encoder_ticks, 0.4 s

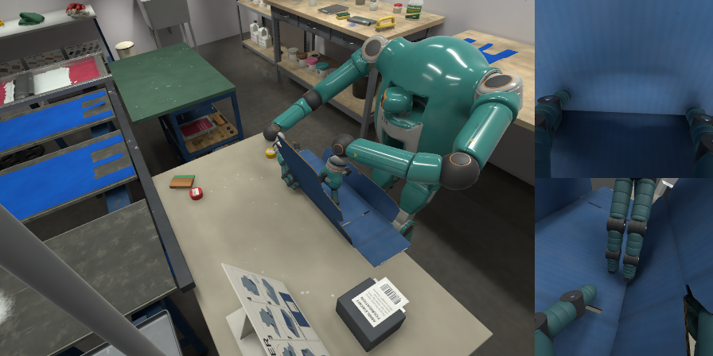R joints 49 35 -27 74 104 -69 -7, 531 -54 30, 1 89 -45, 91 18 38, 61, tips 0 -37 145, 12 41 147, -12 42 146. L joints 84 40 -73 94 67 -77 -21, 527 57 22, 27 -6 -96, 8 100 -3, 126, tips 0 75 146, 12 -63 150, -12 -74 147. Torso joints 471. Base. Camera 979 591 817, -31 -65 -69, -86 50 -9
2609,2442,1739,2892,3235,1259,1970,61,0,-37,145,12,41,147,-12,42,146,3005,2506,1216,3121,2808,1170,1808,126,0,75,146,12,-63,150,-12,-74,147,471,0,0,2048

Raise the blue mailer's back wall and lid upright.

2588,2438,1738,2902,3230,1267,1954,81,0,-58,146,12,39,146,-12,41,147,3007,2502,1211,3119,2803,1163,1813,126,0,75,146,12,-68,149,-12,-74,146,470,0,0,2048
